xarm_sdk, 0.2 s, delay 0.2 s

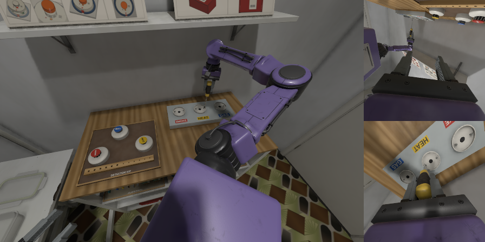R 233 -692 227, 0 0 -100, 97 24 0, 30. L 397 81 194, 0 -100 -6, 100 0 -1, 60. Base. Head -62 49. Camera 87 -69 647, 30 -58 -76, -89 -46 0
right.set_servo_cartesian([233.3, -692.3, 226.9, -179.8, 0.2, 103.8])
right.set_gripper_position(272)
left.set_servo_cartesian([396.5, 80.7, 193.6, -174.3, 86.7, 95.9])
left.set_gripper_position(546)
base.move(0.0, 0.0, 0.0)
head.move(-62.5, 49.1)

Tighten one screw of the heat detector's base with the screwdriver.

right.set_servo_cartesian([236.4, -687.6, 226.3, -180.1, -0.1, 152.0])
right.set_gripper_position(185)
left.set_servo_cartesian([396.0, 80.9, 193.7, -174.6, 86.7, 95.7])
